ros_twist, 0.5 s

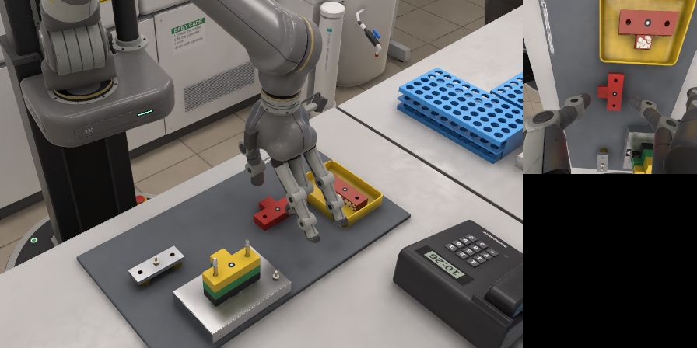R 580 152 64, -3 -1 -100, 99 14 -3, 65, tips 0 -45 176, 30 124 157, 0 43 178, -30 124 157. Base. Camera 1232 -297 769, -64 41 -65, 53 85 2

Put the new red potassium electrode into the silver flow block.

twist: {linear: {x: 0.001, y: 0.001, z: -0.056}, angular: {x: 0.01, y: 0.01, z: 0.02}}
gripper: {position: 0.049}
thumb: {thumb_x: 0.000, thumb_y: 0.016, thumb_z: 0.000}
index: {index_x: 0.000, index_y: 0.001, index_z: 0.000}
middle: {middle_x: 0.000, middle_y: -0.018, middle_z: -0.001}
ring: {ring_x: 0.000, ring_y: 0.001, ring_z: 0.000}
cmd_vel: {linear: {x: 0.000, y: 0.000}, angular: {z: 0.000}}
